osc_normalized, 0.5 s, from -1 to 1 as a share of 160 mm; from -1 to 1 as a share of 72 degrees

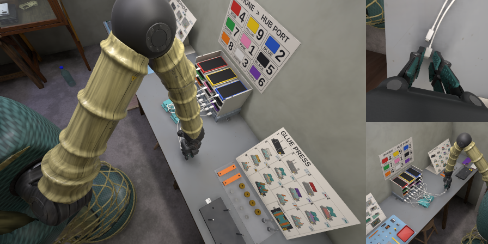R 508 -412 43, -2 -4 -100, 89 -46 0, 21. Base. Camera 191 -501 943, 44 21 -87, 59 -80 10

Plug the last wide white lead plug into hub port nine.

[-0.001, 0.000, -0.050, 0.001, 0.003, -0.001, 0.62, 0.000, 0.000, 0.000]
